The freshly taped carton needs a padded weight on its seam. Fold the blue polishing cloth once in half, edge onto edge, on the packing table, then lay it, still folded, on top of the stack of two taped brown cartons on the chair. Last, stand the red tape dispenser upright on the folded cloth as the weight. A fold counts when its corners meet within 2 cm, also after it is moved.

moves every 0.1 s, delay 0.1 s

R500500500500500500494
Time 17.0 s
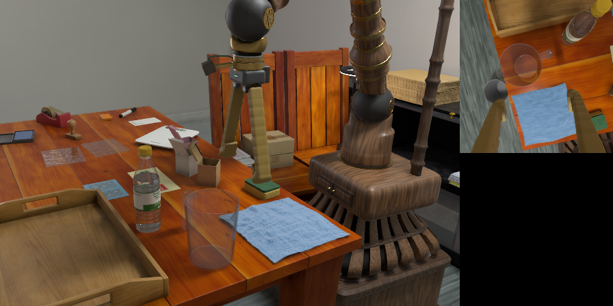C521 R509601485500600500457500590140

R501501503
R502502508500499500477
R504504517
R507508527500498500460
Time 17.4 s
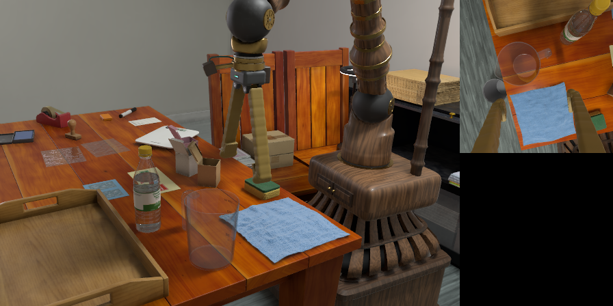C521 R510602489500600500456500590134

R508511536500497500460
R510514543500496500460
R511514545500496500460
R511514546501496500460
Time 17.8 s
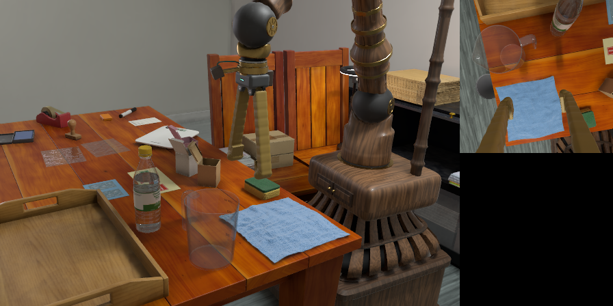C521 R514608507500600499451501587099

R510513543501496500460
R509512538501496500460
R507509529501497500467
R505506519
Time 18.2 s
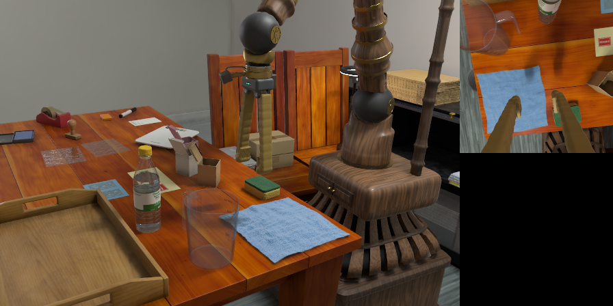C521 R518613523500600499446501584063

R502502510
hold
R500500500
hold
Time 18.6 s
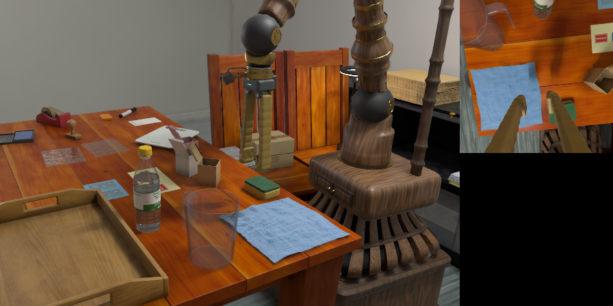C521 R518614526500600499446500584048

hold
R501503500
R502508501
R503518502500500499500
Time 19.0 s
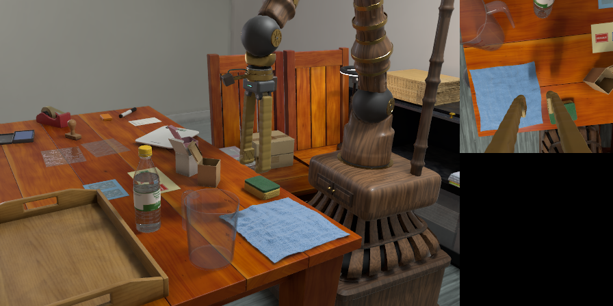C521 R519616526500600500446500584048

R505528503
R506538504
R507544504499501500500
R506543503
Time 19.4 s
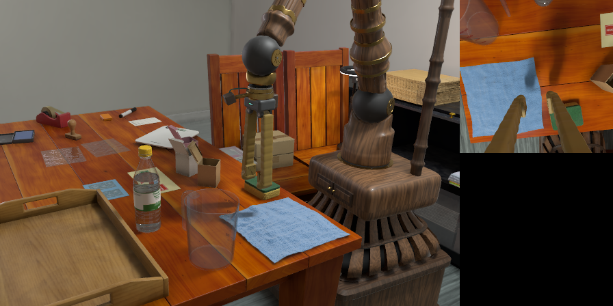C521 R521631527501600499447501585048

R503536502
R501525501
R500516500
R500509500
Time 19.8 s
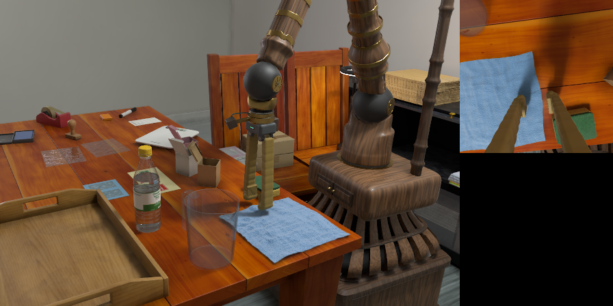C521 R522643527501600499447501585048

R500507500
R500506500
R500505500
hold
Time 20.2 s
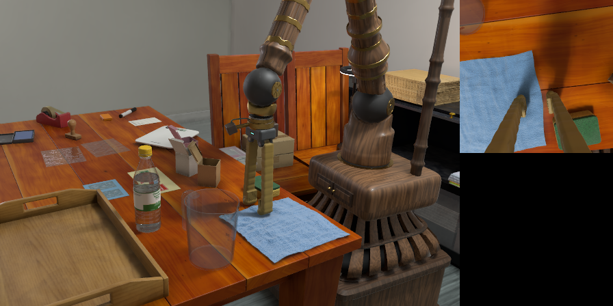C521 R522646527501600499447501585048

hold
hold
hold
R501501500500500500490
R501501499500500500480
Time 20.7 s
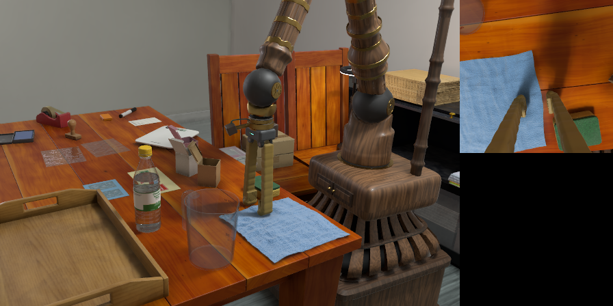C521 R522646527501600499447502585048

R502501498
R503500496500500500471
R503500495
R503501495500500500470
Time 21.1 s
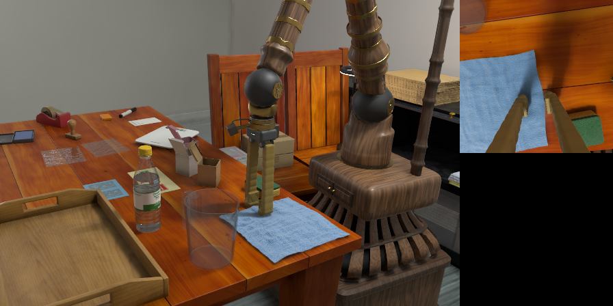C521 R523646526501600498447502585032

R503501496499500499500
R503501496499500499490
R502501496499500500493
R503501496499500500495
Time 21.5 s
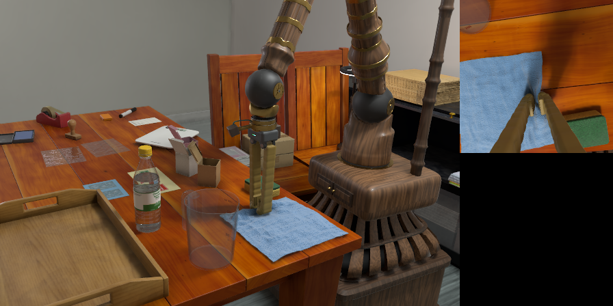C521 R524646524502600497447504585009

R503501496500500499495
R502501497500500499495
R501501498500500500494
hold
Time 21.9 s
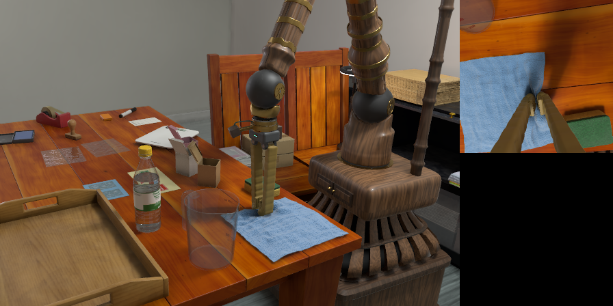C521 R525646523503600497447504585002

R500500500500500500495
hold
hold
hold
hold
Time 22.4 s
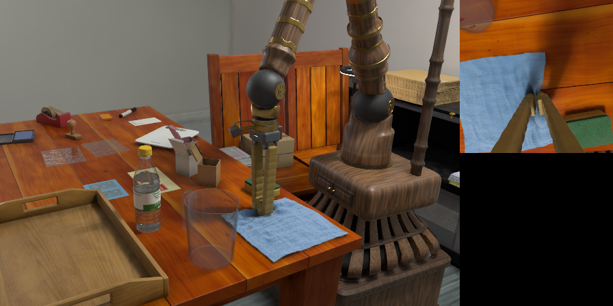C521 R525646522502600497447504585002

hold
hold
R501495499502500501500
R502489498504500503500
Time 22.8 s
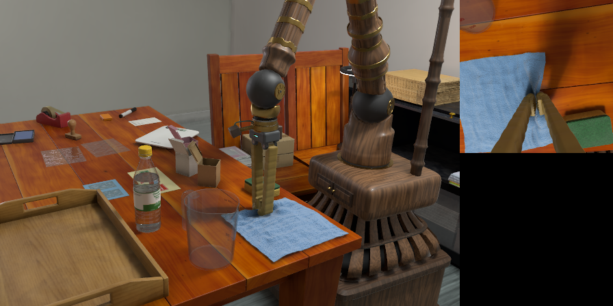C521 R525645522502600498447503585002

R503480494508500505500
R505472491511499507500
R509468486513500508500
R512468480513500508500
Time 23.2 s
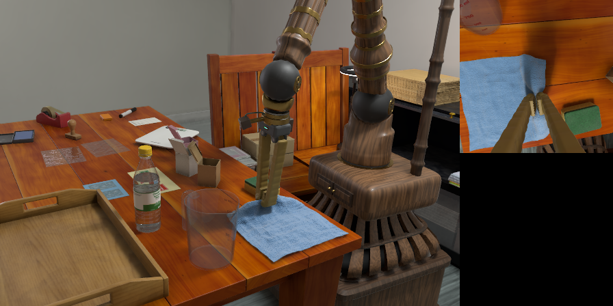C521 R527636520494599509447489584002

R515473474514500508500
R519479470514500508500
R521488466514500508500
R522495463513500508500
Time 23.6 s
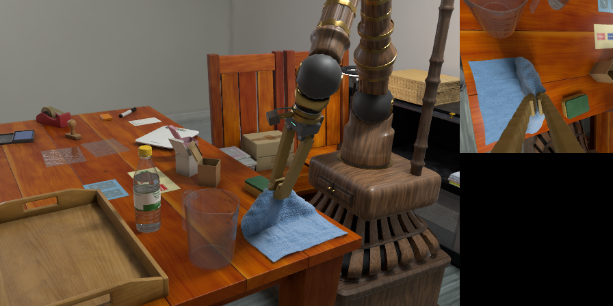C521 R536625506480593532451463578002

R523505464513500508500
R522513466513500507500
R519521469512500507500
R516525474511500506500
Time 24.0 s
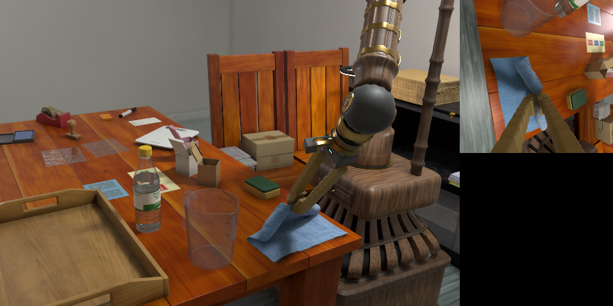C521 R544628492471583547455445570002

R512526481507500504500
R508524487503500502500
R506520492501500501500
R503516495
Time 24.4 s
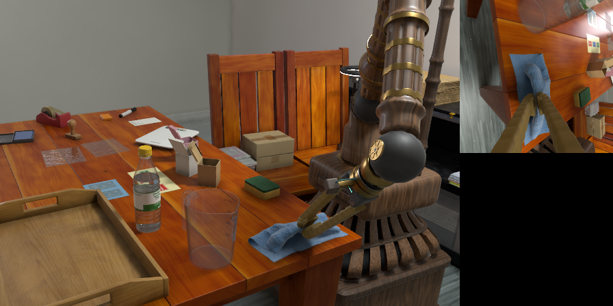C521 R549640485466576555459435565002

R501508498
hold
R500500500
hold
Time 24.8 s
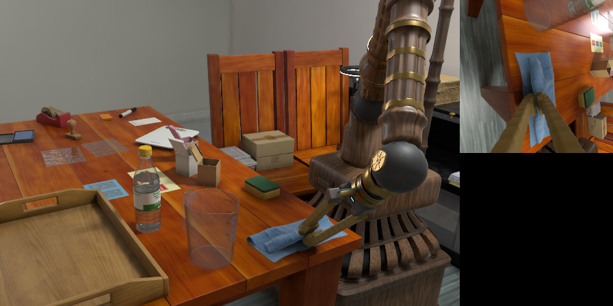C521 R549642484466577555459436565002

hold
hold
R500500500500500500520
hold
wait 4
